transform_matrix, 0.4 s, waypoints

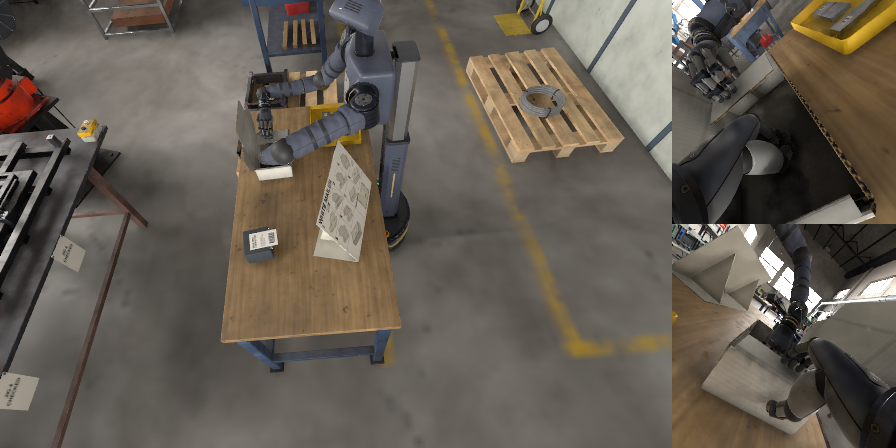R 507 -98 68, -2 56 -83, -4 82 56, 61, tips 15 9 124, 21 85 125, 4 85 125, -12 84 121, -27 83 111. L 480 51 -8, 0 -2 -100, -5 100 -2, 0, tips 34 -65 100, 20 -42 63, 5 -40 64, -10 -37 59, -22 -38 54. Base. Camera 186 1219 1280, 2 -53 -85, -100 6 -6
right matrix: -0.999 -0.044 -0.024 0.507 -0.050 0.825 0.564 -0.098 -0.006 0.564 -0.826 0.068; gripper: 0.061; thumb: 0.015 0.009 0.124; index: 0.021 0.085 0.125; middle: 0.004 0.085 0.125; ring: -0.012 0.084 0.121; little: -0.027 0.083 0.111
left matrix: -0.999 -0.047 -0.004 0.480 -0.047 0.999 -0.024 0.051 0.005 -0.024 -1.000 -0.008; gripper: 0.000; thumb: 0.034 -0.065 0.100; index: 0.020 -0.042 0.063; middle: 0.005 -0.040 0.064; ring: -0.010 -0.037 0.059; little: -0.022 -0.038 0.054
base: 0.000 0.000 0.000

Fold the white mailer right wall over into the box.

right matrix: -0.999 -0.045 -0.022 0.508 -0.050 0.897 0.439 -0.098 0.000 0.440 -0.898 0.057; gripper: 0.049; thumb: 0.015 0.018 0.124; index: 0.021 0.081 0.125; middle: 0.004 0.084 0.125; ring: -0.012 0.079 0.121; little: -0.028 0.082 0.109
left matrix: -0.999 -0.048 0.000 0.479 -0.048 0.999 0.001 0.053 0.000 0.001 -1.000 -0.023; thumb: 0.034 -0.051 0.114; little: -0.021 -0.037 0.055
